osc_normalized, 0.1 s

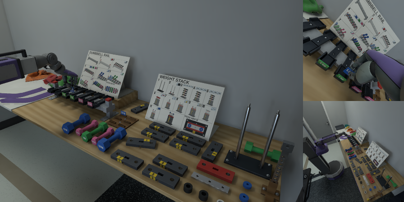R 704 -7 174, -1 -8 -100, 99 -10 0, 0, tips 15 41 122, 23 56 121, 6 54 123, -8 28 65, -17 31 57. Base. Camera -129 -1003 630, 81 41 -41, 46 -89 2

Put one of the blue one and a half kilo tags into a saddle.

[0.006, 0.172, 0.001, -0.009, 0.001, 0.000, 1.00, 0.000, 0.000, 0.000, 0.000, 0.000, 0.000, 0.000, 0.000, 0.000, 0.000, 0.000, 0.000, 0.000, 0.000, 0.000, 0.000, 0.000, 0.000]
